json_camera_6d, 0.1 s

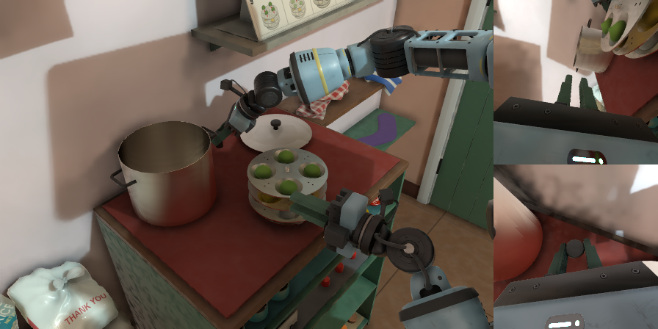R -81 -78 1151, -64 53 55, 16 -61 78, 31. L 94 71 757, -80 -32 50, 5 80 60, 16. Base. Camera 699, -4 -80 -60
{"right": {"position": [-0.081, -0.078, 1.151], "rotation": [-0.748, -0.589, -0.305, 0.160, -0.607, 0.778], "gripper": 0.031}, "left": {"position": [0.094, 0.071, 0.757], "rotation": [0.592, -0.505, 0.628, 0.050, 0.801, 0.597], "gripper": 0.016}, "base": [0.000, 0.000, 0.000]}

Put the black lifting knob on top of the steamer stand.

{"right": {"position": [-0.055, -0.076, 1.109], "rotation": [-0.761, -0.526, -0.380, 0.020, -0.604, 0.797], "gripper": 0.000}, "left": {"position": [0.095, 0.071, 0.757], "rotation": [0.592, -0.505, 0.628, 0.050, 0.801, 0.597], "gripper": 0.016}, "base": [0.000, 0.000, 0.000]}
